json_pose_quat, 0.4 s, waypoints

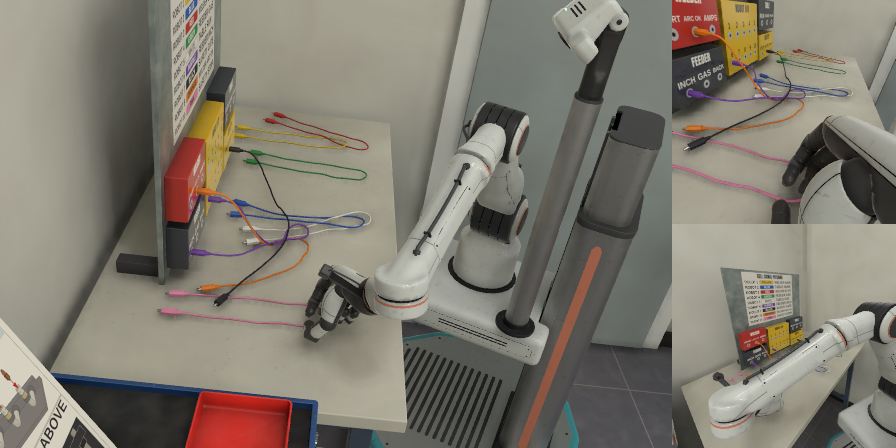R 295 528 15, 46 18 -87, 38 -93 1, 8, tips 24 46 155, 25 88 156, 9 62 105, -14 57 94, -30 55 85. Base. Camera -102 1474 918, 30 -78 -55, -90 -42 11
{"arm": {"position": [0.295, 0.528, 0.015], "rotation": [0.044, -0.949, -0.186, -0.252], "gripper": 0.008, "thumb": [0.024, 0.046, 0.155], "index": [0.025, 0.088, 0.156], "middle": [0.009, 0.062, 0.105], "ring": [-0.014, 0.057, 0.094], "little": [-0.030, 0.055, 0.085]}, "base": [0.000, 0.000, 0.000]}

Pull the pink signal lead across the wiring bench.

{"arm": {"position": [0.303, 0.526, 0.001], "rotation": [0.050, -0.948, -0.185, -0.253], "index": [0.024, 0.088, 0.156], "middle": [0.009, 0.062, 0.106], "little": [-0.030, 0.056, 0.084]}}
